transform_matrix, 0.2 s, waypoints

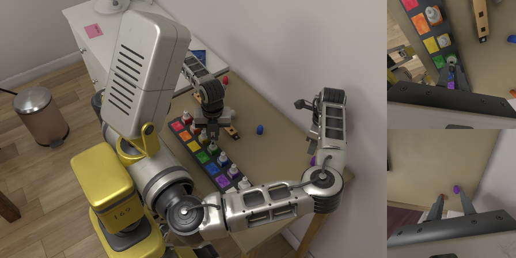R 545 -172 106, -1 1 -100, 92 40 0, 39. L 307 50 107, 0 1 -100, 82 -57 0, 13. Base. Camera -85 -517 962, 32 56 -76, 83 -55 -6
right matrix: -0.403 0.915 -0.008 0.545 0.915 0.403 0.009 -0.172 0.011 -0.004 -1.000 0.106; gripper: 0.039
left matrix: 0.567 0.823 -0.001 0.307 0.823 -0.567 0.006 0.050 0.005 -0.004 -1.000 0.107; gripper: 0.013
base: 0.000 0.000 0.000

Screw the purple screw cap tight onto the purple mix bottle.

right matrix: -0.441 0.897 0.002 0.564 0.897 0.441 0.001 -0.183 0.000 0.003 -1.000 0.074
left matrix: 0.568 0.823 0.001 0.307 0.823 -0.568 0.004 0.050 0.004 -0.001 -1.000 0.104; gripper: 0.000
